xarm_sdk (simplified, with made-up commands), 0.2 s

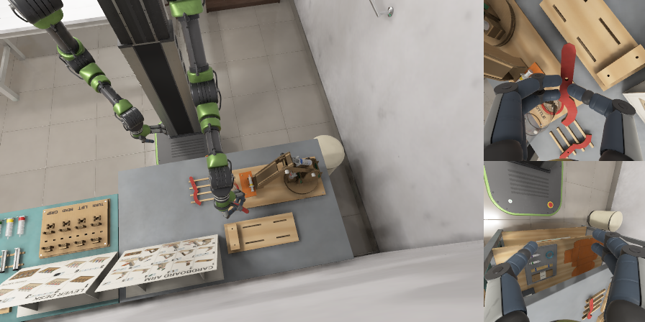R 235 -57 833, -13 48 -87, -15 86 49, 84, tips 0 -51 146, 12 50 147, -12 50 147. L 683 289 945, 5 43 -90, 72 -64 -26, 8, tips 0 13 129, 12 -12 131, -12 -12 131. Base. Camera 936 276 2096, -36 5 -93, 17 99 -1
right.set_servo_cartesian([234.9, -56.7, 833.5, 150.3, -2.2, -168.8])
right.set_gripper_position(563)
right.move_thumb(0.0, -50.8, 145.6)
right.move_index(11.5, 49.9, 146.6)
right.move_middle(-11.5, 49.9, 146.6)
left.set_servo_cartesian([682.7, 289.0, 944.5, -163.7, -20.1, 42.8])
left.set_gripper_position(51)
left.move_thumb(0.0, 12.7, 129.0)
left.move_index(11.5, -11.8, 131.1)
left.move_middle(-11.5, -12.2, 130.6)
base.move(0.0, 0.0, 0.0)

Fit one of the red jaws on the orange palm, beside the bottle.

right.set_servo_cartesian([234.9, -56.3, 833.5, 150.4, -2.2, -168.8])
right.set_gripper_position(567)
right.move_thumb(0.0, -51.6, 145.3)
right.move_index(11.5, 50.3, 146.6)
right.move_middle(-11.5, 50.4, 146.5)
left.set_servo_cartesian([667.5, 298.9, 935.5, -169.8, -15.1, 57.5])
left.set_gripper_position(0)
left.move_thumb(0.0, 8.2, 127.0)
left.move_index(11.5, -7.5, 128.9)
left.move_middle(-11.5, -8.7, 128.9)
base.move(0.0, -0.1, 0.0)
